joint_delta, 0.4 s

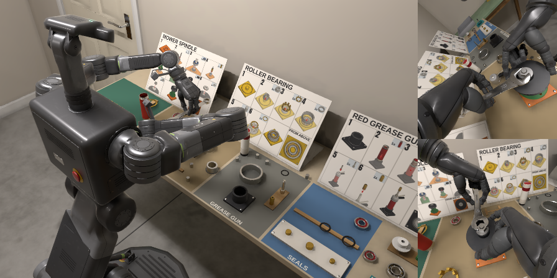R joints 83 9 -114 125 -162 95 -10, 368 76 115, 33 59 -73, 87 -50 0, 59, tips 14 -2 125, 15 97 126, 7 45 63, -10 43 56, -22 42 51. L joints 73 36 -72 88 101 -70 -46, 476 82 146, 1 0 -100, 2 100 0, 14, tips 14 -31 124, 24 -61 125, 5 -61 125, -10 -43 56, -22 -42 51. Torso joints 357. Base. Camera -384 -811 1054, 56 51 -65, 67 -74 0

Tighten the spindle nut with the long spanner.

R500499499499499501500485t501525501i500477502m500499500r500500500l500500500 L496507499521494506515486t503477492i498510496m500512494r500500500l500500500 B500500500
